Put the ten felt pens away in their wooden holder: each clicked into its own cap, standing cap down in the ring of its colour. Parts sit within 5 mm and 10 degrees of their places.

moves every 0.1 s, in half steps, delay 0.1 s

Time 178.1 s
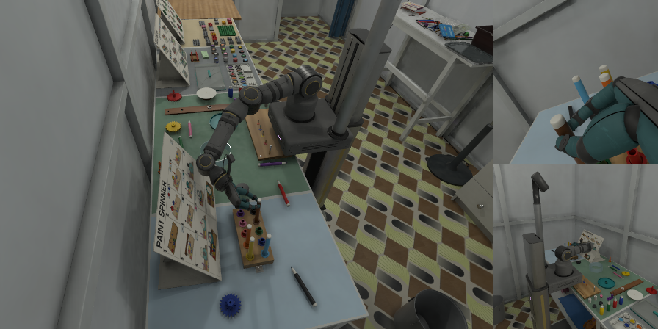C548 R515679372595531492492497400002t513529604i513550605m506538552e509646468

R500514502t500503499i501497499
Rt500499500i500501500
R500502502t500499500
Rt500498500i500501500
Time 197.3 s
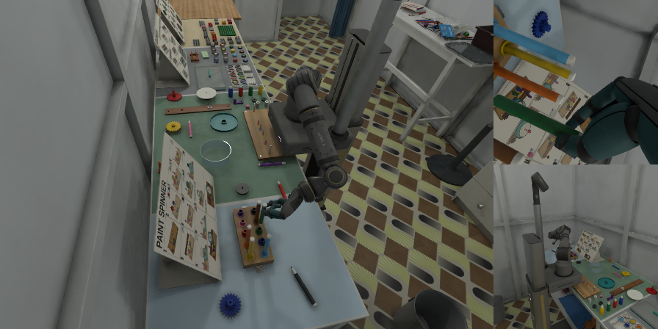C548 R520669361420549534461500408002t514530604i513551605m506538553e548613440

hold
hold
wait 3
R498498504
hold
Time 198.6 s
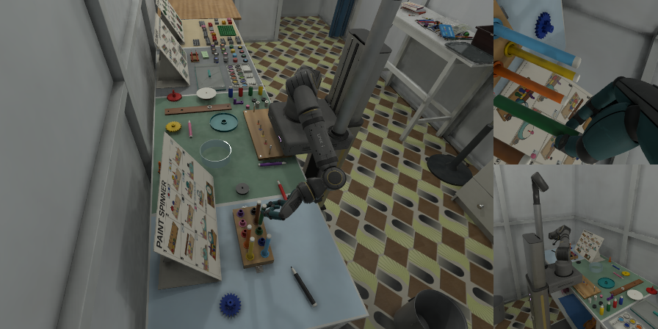C548 R520670361420550534461500408003t514529604i513551605m506538555e548613441

R496528504
R498522502
hold
hold
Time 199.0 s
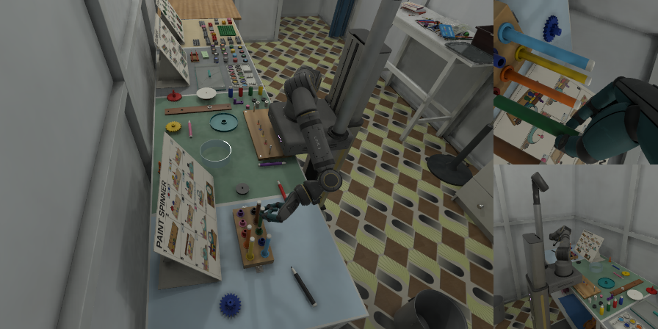C548 R520674362422552534461502408003t514529604i513551605m506538555e547615440

hold
R498508502t499506498i501493497m500499501
R498518502498500500500t500511497i502489496
R498524502t500513495i502487495m500500499
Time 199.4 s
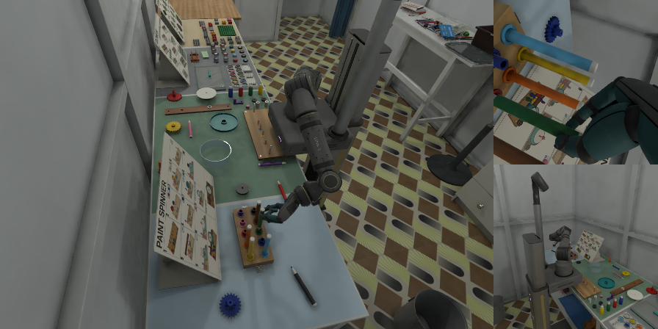C548 R520675362422552534461502408002t514529604i513551605m506537555e547615440

R498524502
R500520502
R500516502m500501499
R500512502
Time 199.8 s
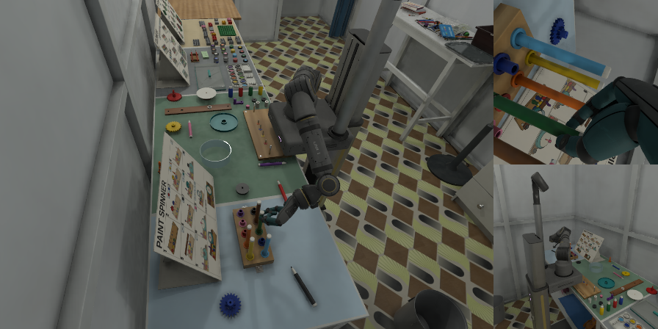C548 R520679362422552534461501408001t514530604i513551605m506537554e547617439

R498514502t502514495i503485495m500500499
R498516502t503517494i503483493
R498518502502500500500t504520492i504480491
R500518504t505522490i504477489
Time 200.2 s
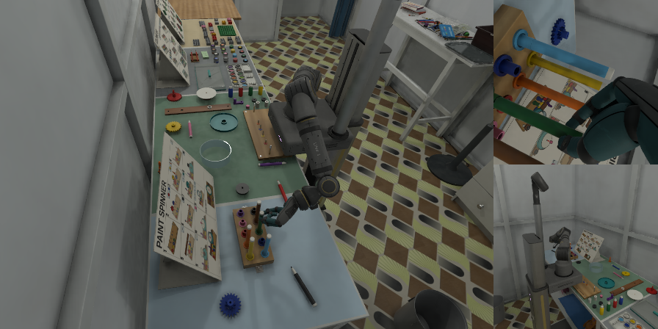C548 R520680361422552533461500408001t511531604i513551605m506538553e548618439

R498518504t507525489i505475488
Rt508527487i506472486
R498512502
R498504502t506527486i506473486
R498494502
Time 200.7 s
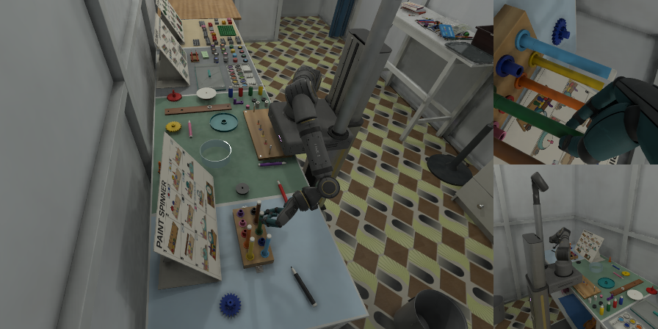C548 R520681362421551534461500408000t510531604i513551605m506538553e548619438

R496484504
R496478504
R498478504t504524489i505475488
Rt502517493i503482492m500500499
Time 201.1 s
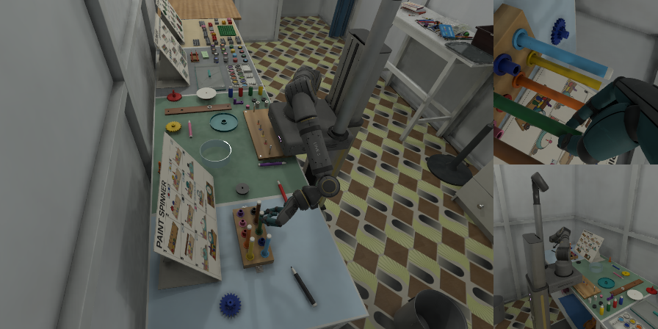C548 R520679362421552534461501408000t512531604i513551605m506538553e548617439

Rt501512496i502487495
hold
hold
R498508502
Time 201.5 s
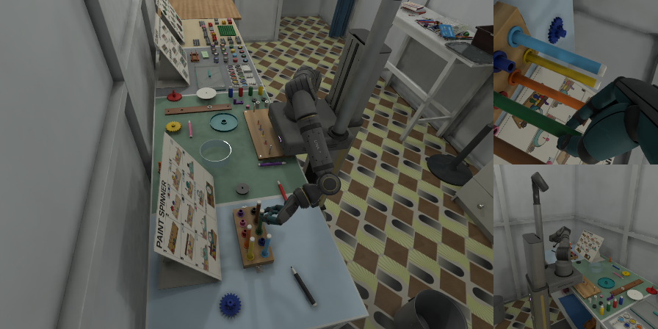C548 R520678362422552534461501408001t512530604i513551605m506538552e548616439

R500516500t501510497i502490497
Rt500504499i500497499
R500508500t500499500i500501500
Rt500499500i500501500e494506500
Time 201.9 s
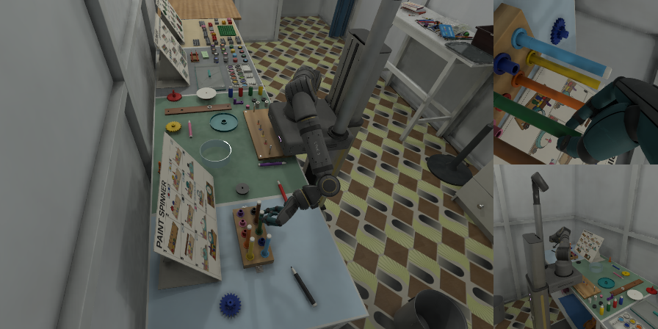C548 R520680361422552534461501408002t512529604i513551605m506538552e548618439

Rt500498500i500501500
Rt500498500i500502500
Rt501493500i500506500m500500502
Rt501492500i500507500m500499505
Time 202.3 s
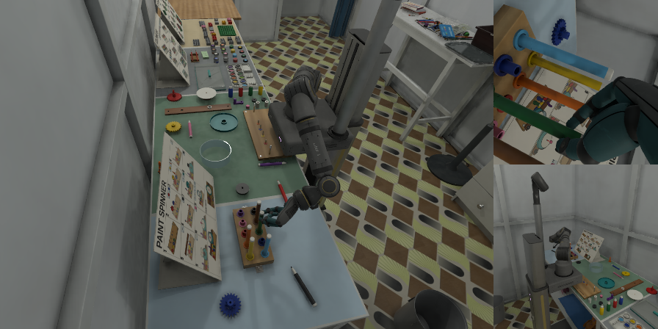C548 R520680361422552534461501408005t512527604i513553605m506538552e547618439

Ri500505500m500500506
Rm500500505
Rm500500505
Rm500499504
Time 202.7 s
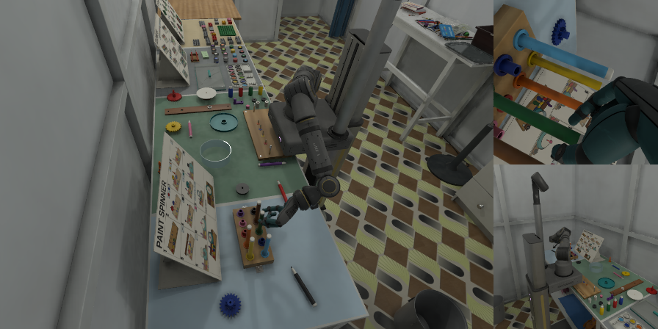C548 R520680361422552534461501408016t512520604i513560605m506537558e547618439

hold
hold
R498482504
R500466504498502500500m499500501
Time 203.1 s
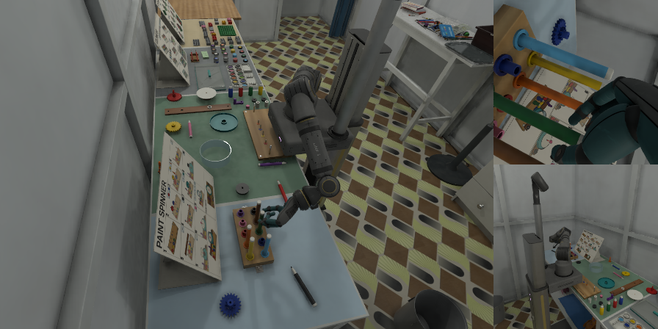C548 R520680361422552534461501408016t512519604i513560605m506536562e547618439

R506446512496508498500
R514440520492514494500
R526454534488526490500
R535474546484534488500
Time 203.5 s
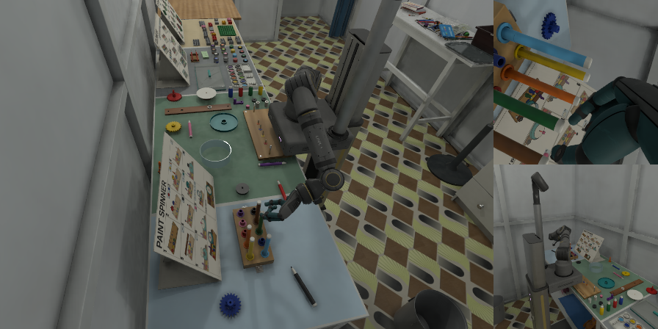C548 R521672363424554536457499410016t512519604i513560605m505536562e548614440

R541500554484540486500
R543514555482542484500
R541526556482544484500
R541534556482544484500
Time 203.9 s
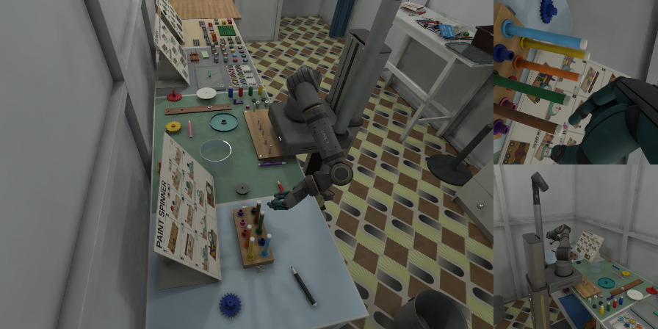C548 R529672372438564545438495422016t512519604i513560605m505536562e549611441

R541540556482544484500e494514496
R543544557482542484500
R541548558482542484500
R541552558482542484500
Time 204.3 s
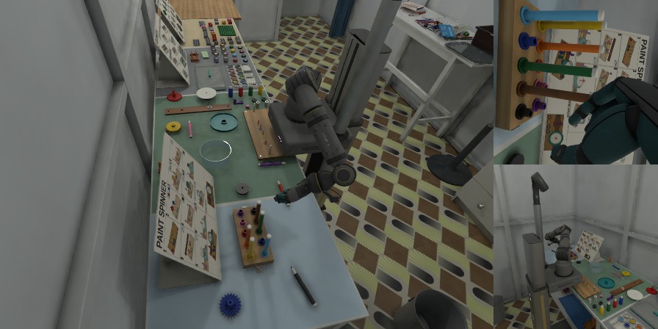C548 R536679382456574551420494441016t512519604i513560605m505536562e548612441

R541556558482544484500
R541560558482544484500
R537560554484540486500
R533560546486534488500
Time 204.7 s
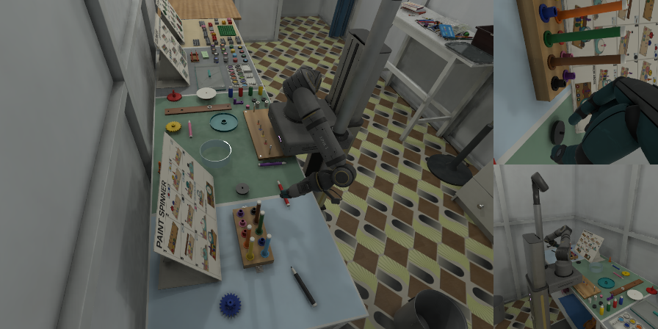C548 R544689391476583551407496463016t512519604i513560605m505536562e546614441

R522552532490524490500e484522496
R512544520494514494500
R504526510
hold
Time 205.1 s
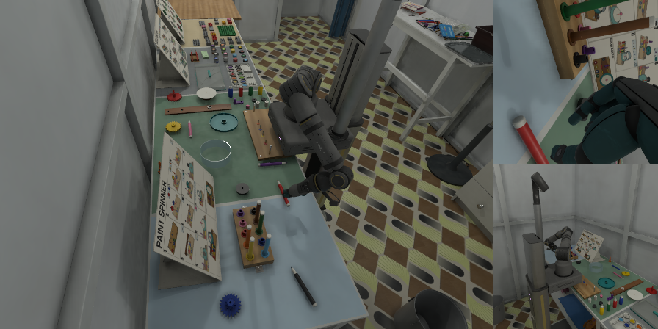C548 R548698396487586549403499476016t512519604i513560605m505536562e544617441

R500502502
hold
hold
R498522502500502498500t501501500
R496546502t500505499i500496499m500500499
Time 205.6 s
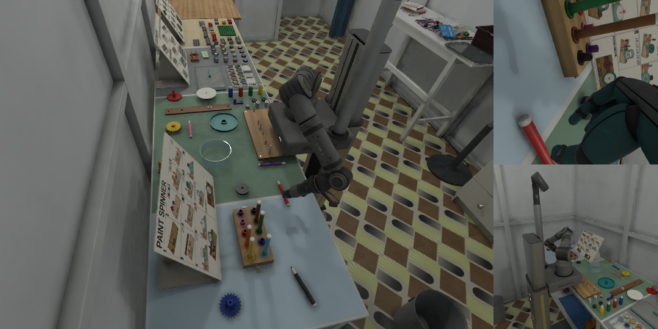C548 R549699396487587548403499476016t512519604i513560605m505536562e544618440

R496562502t500502500i499498500m500501500
R498558502500500498500i500499500
R498546502t500505499i500495499m500500499
R498530502t500503500i500496500m500500501
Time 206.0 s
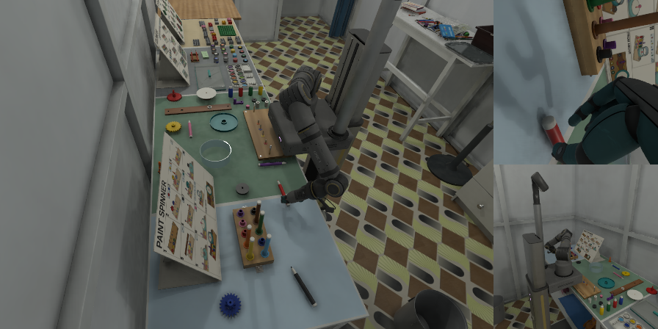C548 R548708396488586549403500477013t513522604i513558605m505537562e544623438

R498516502t500503500
Rt500502501i500498501m500500501
Rt500502500i500496500
Rt500503500i500496500
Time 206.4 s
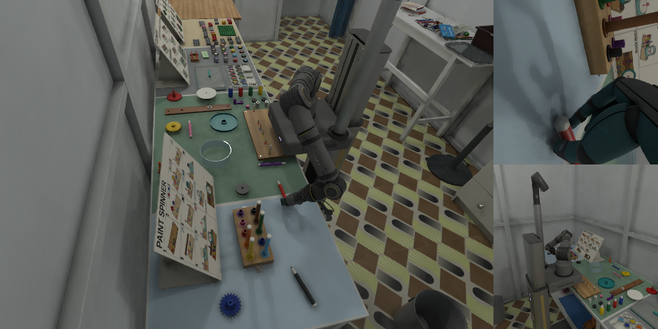C548 R548711396489587549403500477007t513525604i513555605m505536563e545625438

Rt500504500i500494500
R500502502t500504500i501495500
Rt500504500i501493500
Rt500503499i501494498
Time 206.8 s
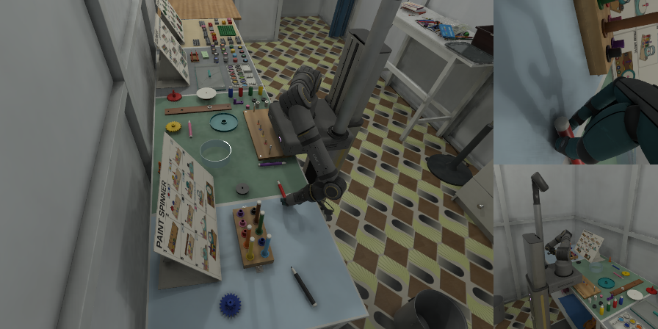C548 R548711396488587549403500477003t513528605i513552606m505536563e545625438

R500494502t501507497i502490496m500500498
R500480504t502511496i503486494m500500497
R496456502
R488432498496500498500t501508498i501493498m500500497e482460520
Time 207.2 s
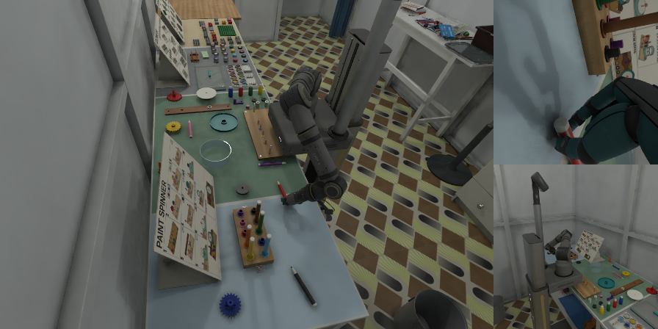C548 R548710396489587549403500477002t513528604i514549605m505537560e545624438

R472414492492498496500t501505499i500496499m500500497
R452400485486496492500t501506498
R430398477480494488500t501507498i500493498m500500497
R412402469474492484500t501509497i501492497
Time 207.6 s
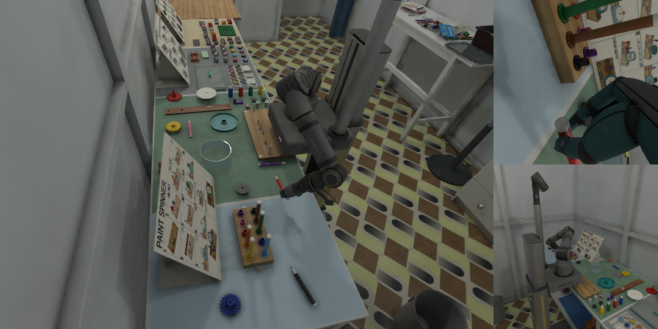C548 R543696394490589544403502476002t513528604i514550606m505537557e541616442

R402410465470490482500t501510497i501491497m500500497e449442573
R396418461466490482500t501506498i501495498e447454575
R396426461462490480500t500505499m500501499
R398434459460490480500
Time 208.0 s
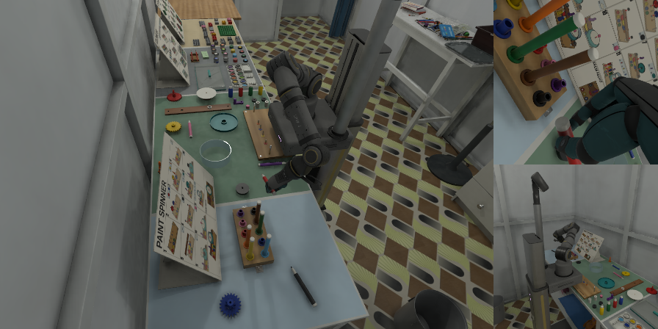C548 R528681388498596527405507470002t513528604i513550605m505537554e533605454

R404440461458488479500
R412446463458488478500t501507498i501493498
R420450465458488479500t501509497i501492498
R430456467458488478500t501510497i501491498m500500499e459510552
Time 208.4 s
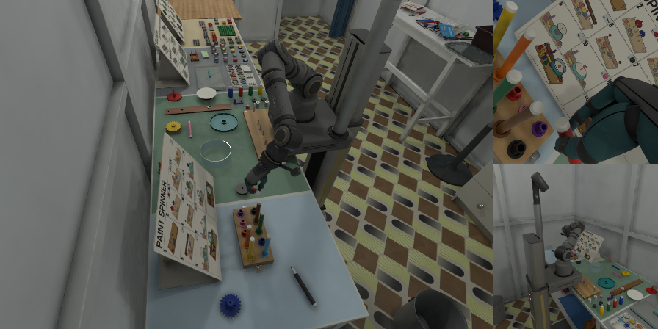C548 R512672380509599504408510461003t513528604i513550605m505538554e526601465

R440460467458488478500t501511497i501489497e459518548
R446464469458488479500t501511496i502488495e459524544
R454466471460488478500m500500499e462526540
R462470472460488478500i502488496e462530538
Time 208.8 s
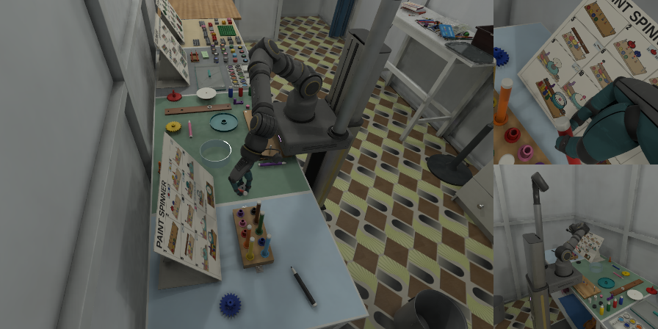C548 R503665373522596482413511453002t513529604i513550605m505538553e519603473

R472474474458488478500i502489496e464534536
R480478476458490478500e464540534
R488480476458490478500e466544532
R496484478458488478500
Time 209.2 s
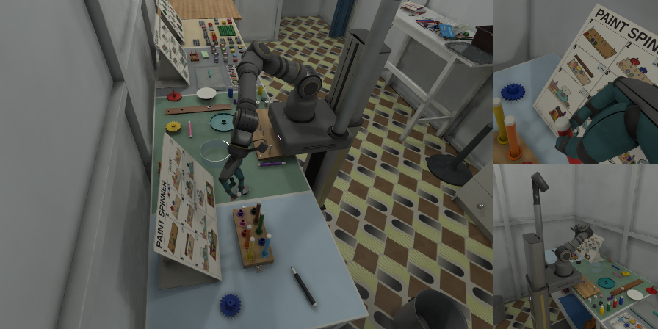C548 R499660368535586462417509444002t513529604i514550605m505538553e513609479

R506490478458488478500
R514496480458488479500
R522504482460488478500
R528516484462488478500
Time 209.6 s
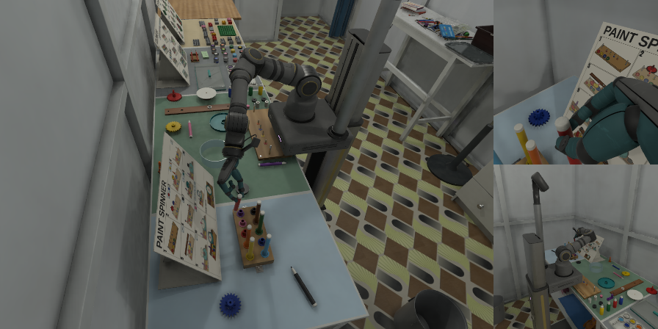C548 R500658363548569446422505437002t513529604i514550605m505538553e508617484

R530530488466490480500
R528546492472492484500t501510497i501491497
R520552496482496490500t501506498i500494498
R512550498490498494500t501505499i500496499m500500501
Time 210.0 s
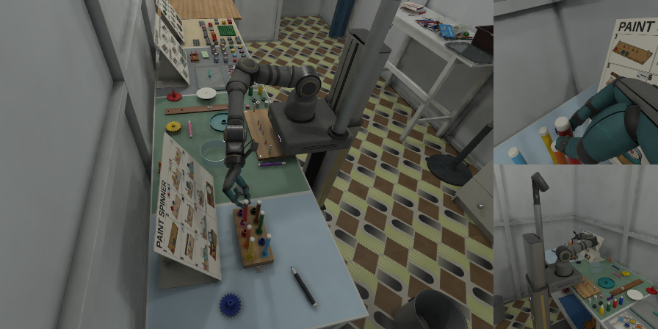C548 R505663361558553438426501432002t513529604i513550605m505538553e504627486

R506538500m500500502
Ri501495499
hold
hold
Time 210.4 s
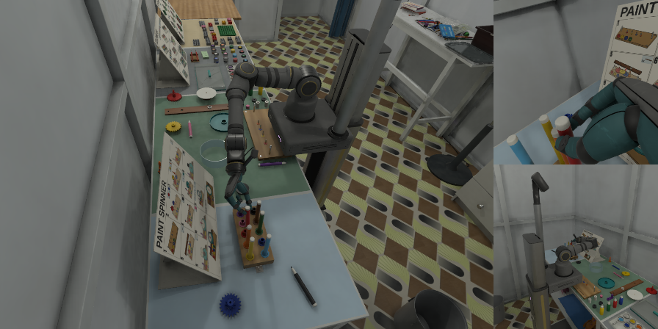C548 R506669360559550437427500432003t513529604i513551606m505537554e504631485

hold
R498510502500500506500
R498518504500500512500e506476492
R498528504e506480488
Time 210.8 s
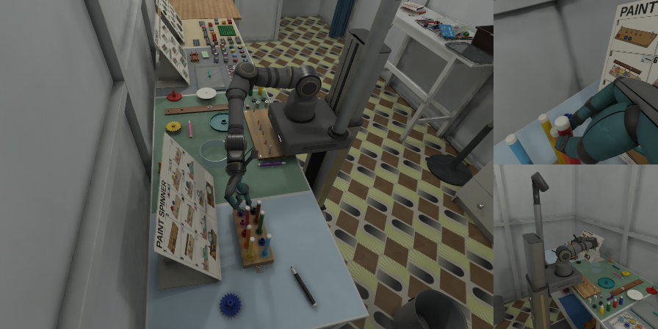C548 R506670360558551437427499432003t513529604i513551606m505538555e504631485

R500528502
R500520502
R498510502
hold
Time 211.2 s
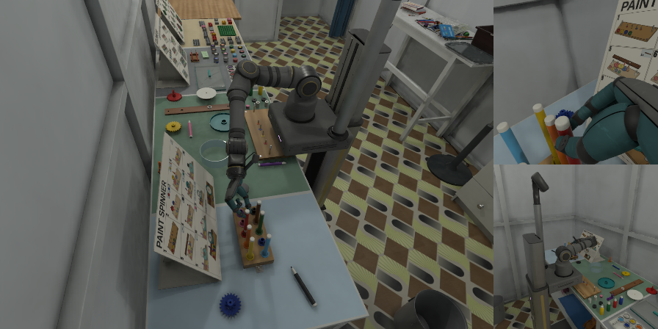C548 R506675361556553437427496432003t513529604i513551606m505538555e505628483

hold
hold
R500506502502500500500t501506498i501492498m500500501
R500514502t501511497i502488496
R500520502502500502500t501513496i502486495m500500499
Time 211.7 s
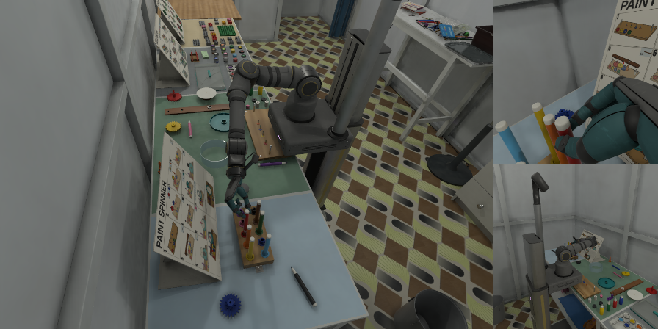C548 R506675361556553437427496432003t513529604i513551606m505537555e505628483

R500520502t501514495i502485495
R500518502t501514495m500500498
R500516502
R500514502
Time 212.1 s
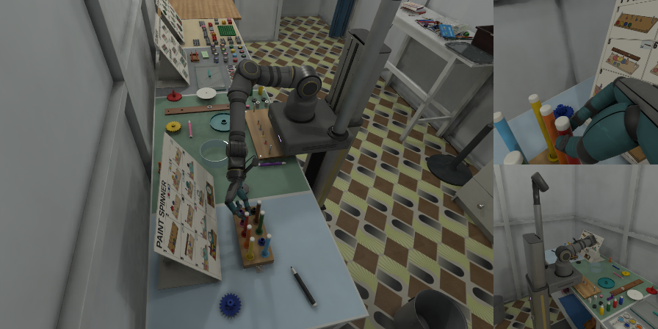C548 R506679361556554437427496432002t513529604i513550606m505538554e505627481

R500510502
R498514502t501517494i503483493
R498514500t501520492i504480491
R498516500t501523490i504477489
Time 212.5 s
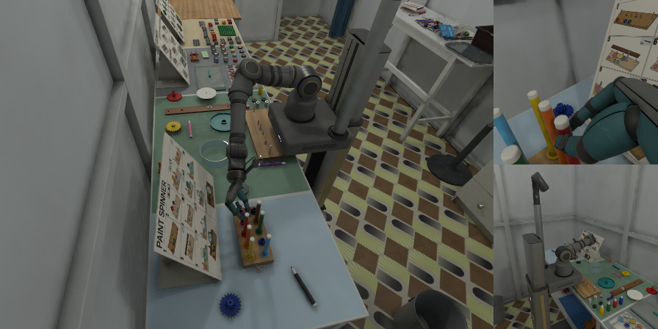C548 R506680361556554437427496432002t514529604i513550606m505537553e506625480

R500516500t501526488i505475487
R500516502t501528486i506473486
Rt500529485i505472484
R500504502
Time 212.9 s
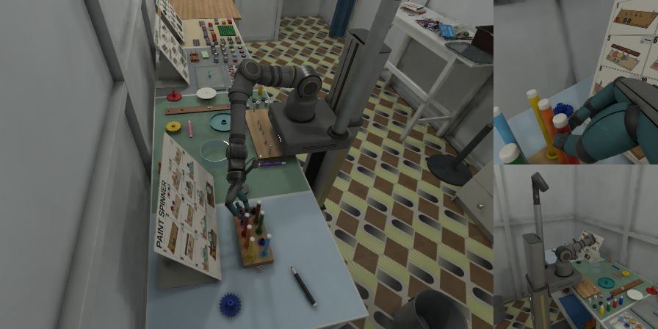C548 R506681361556554437427496432001t516530604i514549605m505537553e506626480

R500494502
R498484500
R500478500
R500480502t501526488i505474487
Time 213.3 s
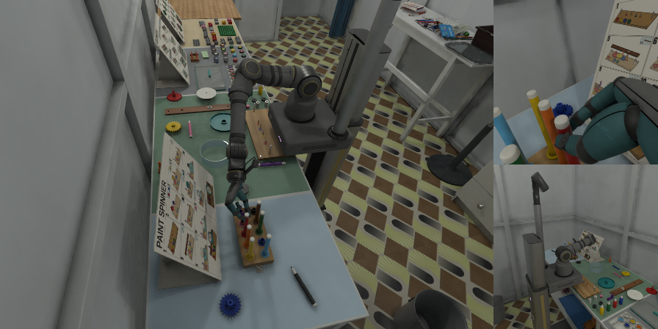C548 R506680361556554437427496432001t514530604i513549605m505537553e506625480

Rt500518493i503481492m500501499
Rt500513495i503486495
hold
Rt499516494i498482492
